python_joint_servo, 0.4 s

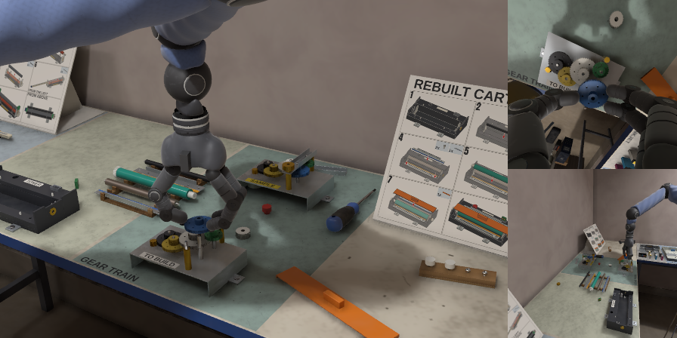R joints 116 48 -127 129 -68 3 -144, 582 -283 104, -2 -2 -100, 64 -77 0, 40, tips 0 -32 159, 15 30 161, -15 30 160. Torso joints 698. Base. Camera 30 -1209 727, 53 73 -44, 80 -60 -4
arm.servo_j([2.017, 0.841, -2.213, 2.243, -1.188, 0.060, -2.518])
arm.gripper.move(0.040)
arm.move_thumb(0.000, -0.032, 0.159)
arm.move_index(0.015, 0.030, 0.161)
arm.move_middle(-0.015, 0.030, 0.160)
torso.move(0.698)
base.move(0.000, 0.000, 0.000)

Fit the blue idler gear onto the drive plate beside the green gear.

arm.servo_j([1.997, 0.837, -2.223, 2.240, -1.182, 0.039, -2.572])
arm.gripper.move(0.025)
arm.move_thumb(0.000, -0.022, 0.155)
arm.move_index(0.015, 0.022, 0.157)
arm.move_middle(-0.015, 0.023, 0.157)
base.move(0.000, 0.000, -0.001)
